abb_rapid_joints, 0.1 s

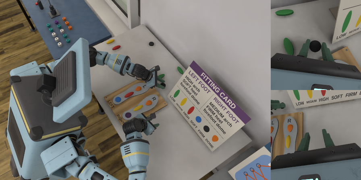R joints 127 69 -92 134 -123 70 65, 517 -270 111, 68 8 -73, 12 -99 0, 39. L joints 116 6 -91 61 -117 44 31, 729 -64 45, 61 -40 -68, -57 -82 -3, 36. Torso joints 365. Base. Camera 198 -644 1237, 26 46 -85, 85 -53 -3
T_ROB_R: MoveAbsJ [127.4,69.0,-92.3,133.9,-123.1,70.1,64.6], vmax, fine, tool0;
T_ROB_R: g_MoveTo 39.4;
T_ROB_L: MoveAbsJ [115.6,5.8,-91.4,61.5,-116.9,44.0,31.4], vmax, fine, tool0;
T_ROB_L: g_MoveTo 36.1;
Set_torso [364.6];
Set_base [0.0,0.0,0.0];

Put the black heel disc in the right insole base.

T_ROB_R: MoveAbsJ [127.5,69.0,-92.2,133.9,-123.0,70.1,64.6], vmax, fine, tool0;
T_ROB_L: MoveAbsJ [118.2,10.1,-91.3,73.5,-118.0,47.8,36.0], vmax, fine, tool0;
T_ROB_L: g_MoveTo 27.0;
Set_base [0.2,0.1,0.0];
